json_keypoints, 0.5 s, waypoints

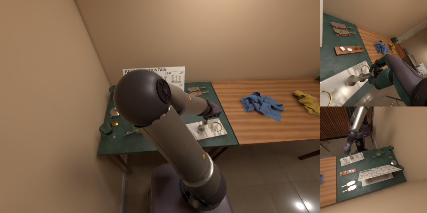R 388 -154 184, -6 -16 -98, 60 -79 10, 10, tips 15 32 124, 24 58 125, 6 57 125, -10 43 56, -22 42 51. Base. Camera 16 148 796, 61 -5 -79, -8 -100 0
{"arm": {"points": [395.1, -133.9, 302.0, 379.1, -141.5, 182.3, 397.4, -165.6, 185.3], "thumb": [15.5, 32.3, 123.7], "index": [23.7, 58.3, 125.2], "middle": [6.3, 57.3, 124.8], "ring": [-10.0, 43.2, 56.0], "little": [-21.8, 42.0, 50.6]}, "base": [0.0, 0.0, 0.000]}

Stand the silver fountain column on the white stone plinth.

{"arm": {"points": [401.2, -126.0, 296.5, 385.9, -140.9, 178.0, 398.0, -156.7, 180.1], "thumb": [17.4, 52.2, 116.8], "index": [21.7, 48.3, 122.1], "middle": [5.4, 48.9, 120.0], "ring": [-10.1, 43.4, 55.9], "little": [-21.4, 42.0, 50.6]}, "base": [0.2, 0.1, 0.000]}
